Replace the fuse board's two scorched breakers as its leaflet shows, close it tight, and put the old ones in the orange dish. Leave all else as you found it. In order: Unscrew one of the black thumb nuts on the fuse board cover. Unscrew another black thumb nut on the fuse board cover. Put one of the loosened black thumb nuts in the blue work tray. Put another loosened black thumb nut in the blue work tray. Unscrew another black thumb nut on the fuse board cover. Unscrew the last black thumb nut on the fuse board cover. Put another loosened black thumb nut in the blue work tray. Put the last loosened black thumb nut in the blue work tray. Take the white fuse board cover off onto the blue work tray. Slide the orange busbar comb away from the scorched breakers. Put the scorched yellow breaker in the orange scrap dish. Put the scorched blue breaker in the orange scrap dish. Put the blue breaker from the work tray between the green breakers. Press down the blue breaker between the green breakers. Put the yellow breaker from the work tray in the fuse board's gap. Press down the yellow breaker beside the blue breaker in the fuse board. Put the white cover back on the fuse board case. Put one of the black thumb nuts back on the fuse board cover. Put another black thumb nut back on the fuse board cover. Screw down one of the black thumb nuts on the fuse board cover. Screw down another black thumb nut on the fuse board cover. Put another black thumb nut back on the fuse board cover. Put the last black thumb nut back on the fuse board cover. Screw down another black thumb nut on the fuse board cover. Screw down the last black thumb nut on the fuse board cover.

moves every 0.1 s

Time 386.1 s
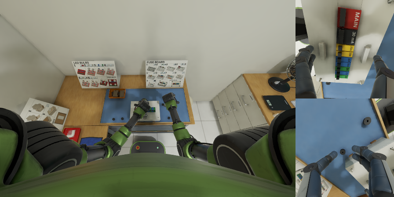C563 R551725355500600500452500412036t500473646i512526646m488526647e559652256 L497728342501600501495499600126t500581642i512420643m488420643e454653252 E500563

R492508508501490500500 L460479489500474500500t500489503m500511503
R493508507500490500500 L452488487500469500500t500490502i500509502m500509502
R494508506500491500500 L452495487500469500500t500487500i500513500m500513500
R495509505500492500500 L456498487500471501500t500488500i500512500m500513500
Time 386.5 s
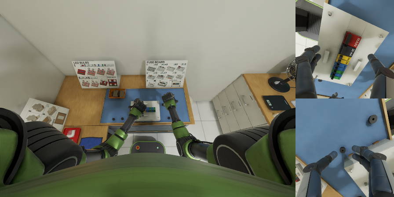C563 R549728357500600500462500408036t500473646i512526646m488526647e559652258 L484723339501600501467499594114t500566646i512435647m488435647e450653246 E500563

R495509505500493500500 L458499488500473501500t500489500i500512500m500512500
R495509505500493501500 L459500488500473501500t500488500i500512500m500512500
R495508505500493500500 L459500489500473501500t500488500i500512500m500512500
R495508504501493500500 L459501489499473501500t500489500i500512500m500512500
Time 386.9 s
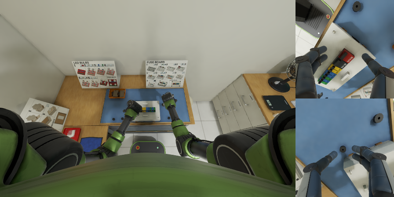C563 R547731359500600500469500405036t500473646i512526646m488526647e558652261 L472723335501600501441499581083t500550646i512450647m488451646e448653242 E500563

R495508504501494500500 L459500489499474501500t500488500i500512500m500512500
R495508504501494500500 L459500489500474500500t500488500i500512500m500512500
R496507504500495500500 L460500488500474500500t500488500i500512500m500512500
R496507504500495500500 L460501488500474501500t500488500i500512500m500512500
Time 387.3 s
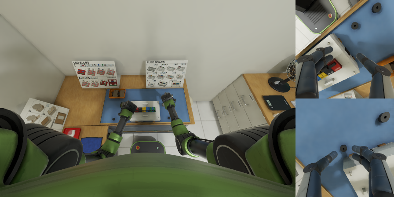C563 R546734361500600500475500403036t500473646i512526646m488526647e558652263 L459723332501600501421500561054t500536646i512464647m488465647e448652239 E500563

R497507504500495500500 L460502488499474501500t500495499i500504500m500504500
R497507503500495500500 L461503489500474501500t500480494i500515497m500515497
R497507503500495500500 L463504489500475500500t500498500i500502500m500501500
R497507503500495500500 L465506490500477500500t500485496i500513497m500513497
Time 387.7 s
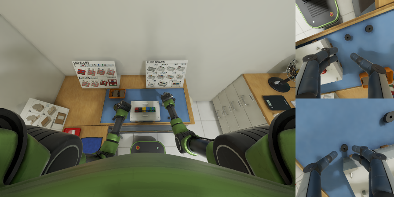C563 R545736362500600500480500402036t500473646i512526646m488526647e558651265 L447724329500600501407500537028t500521643i512476645m488476645e449652238 E500563

R496506503500495500500 L467508490500478501500t500506502i500498501m500498501
R497504502 L470511491500480501500
L472512492499482501500
L474513493499484500500m500497501
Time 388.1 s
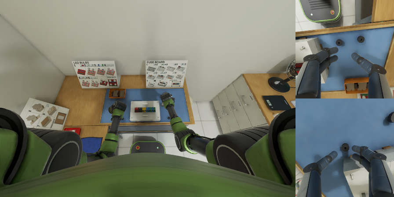C563 R544738363500600500484500401036t500473646i512526646m488526647e557651266 L437728326500600501401500515033t500526645i512475646m488475646e450652239 E500563

L476514493500484500500t500501501
L477515493500485500500
L478515493500485501500
L479515494500486501500
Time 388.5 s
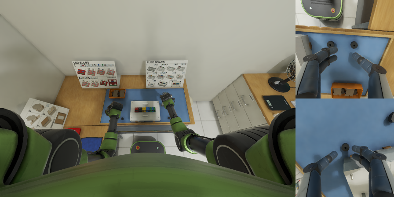C563 R544738363500600500485500401036t500473646i512526646m488526647e557651267 L430732324501600500400501498035t500527646i512475646m488474647e451653241 E500563

L480514494500487501500
L481514494500488500500
L483512494500489500500
L488508496500492500500
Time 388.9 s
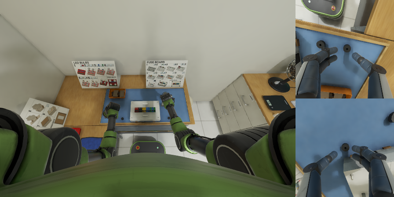C563 R544738363500600500485500401036t500473646i512526646m488526647e557651266 L424737322500600500401500485035t500527646i512475646m488474647e451653244 E500563

L493504497
hold
hold
L500500499
hold
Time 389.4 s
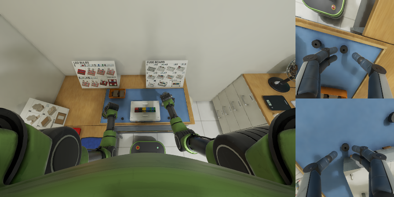C563 R544738363500600500485500401036t500473646i512526646m488526647e557651266 L422738322500600500402500481035t500527646i512475646m488474647e451653245 E500563

hold
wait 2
R501507499501500501500t500501500i500499500m500499500 L501506499t500499500i500501500m500501500
R501514499 L501513499
R501520499 L501518500500499501500
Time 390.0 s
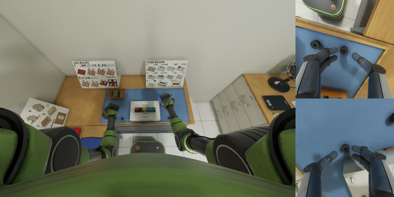C563 R544740363500600500485500401034t500474646i512525646m488525647e557651267 L422740322500600500402500481034t500526646i512475646m488475647e451653245 E500563

R501520500 L500518500
R500518500 L500517500
R500515499t500504500i500496500m500495500 L500514499t500495500i500503500m500504500
Rt500505500 L500510499i500504500m500505500
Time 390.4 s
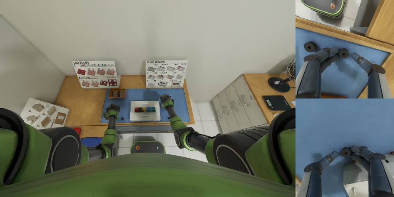C563 R544746363499600500485500401030t500476646i512523646m488523647e557650270 L422746322499600500402499480030t500524646i512477646m488477647e451653248 E500563

Rt500505500i500495500m500495500 Lt500494500i500504500m500505500
R500501499500499500500t500505500i500495500m500495500 Lt500495500i500504500m500505500
Rt500504500i500496500m500496500 Lt500496500i500504500m500505500
Rt500504499m500497499 Li500504500
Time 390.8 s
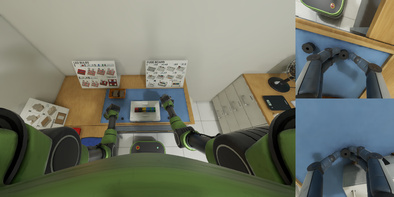C563 R544747363499600500485500401020t500481646i512518646m488518647e557650271 L422747322499600500402499480019t500518646i512481646m488482647e450653249 E500563

Rt500512495i500491497m500490496 Lt500493497i500504499m500505498
Rt500519491i500486494m500485494 Lt500486494i500509497m500510496
Rt500517493 L501499499t500484493i500511496m500512495
R501496499i500487495m500486495 L501496499t500487495m500511496
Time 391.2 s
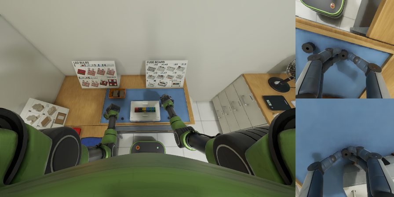C563 R544747363499600500485500401015t500485644i512516645m488516646e557650271 L422747322499600500402499480015t500515644i512483646m488483646e451653249 E500563

R501493499t500517493i500486495m500484494 L501493499501498499500t500487495m500512496
R501489499 L500486499501485498500
R500486499 L500479498502469496500
R500483499 L499471498503453494500
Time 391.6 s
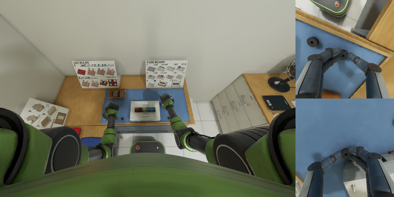C563 R544744363499600500485500401014t500485644i512516646m488516646e557650269 L422742322502600502407502462015t500515644i512483646m488483646e450653249 E500563

R500483499500499500500t500516493 L500467498505443493500
R500481499 L500464498507438492500
R500480499 L500463498509436492500
R500478499500499500500t500515493i500487495m500485494 L502464499511435492500t500488496
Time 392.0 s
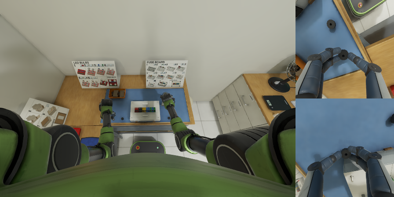C563 R544738363499600500486500401014t500485644i512516646m488516646e558651266 L422732322505599513450514415015t500515644i512483646m488483646e450653249 E500563

R500477498500498500500t500515494 L505466501513434494500
R500477499 L513472506512433496500
R499477499 L521479513510433498500
R497478499500498500500 L529486521505434498500t500490496i500508497m500510496
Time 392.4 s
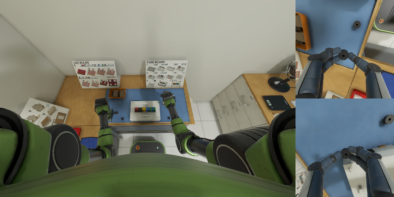C563 R544731363499600501488500401015t500485644i512516646m488516646e558651264 L426723326494596527518528406015t500515645i512483646m488483646e451653245 E500563

R495479499 L535492527499435497500t500491496
R493480499500498500500 L538494531495436494500t500491497i500507498m500509497
R491480500500498500500 L540496533492436491500t500491497
R489483500500497500500 L540496533492437489500t500490496i500508497
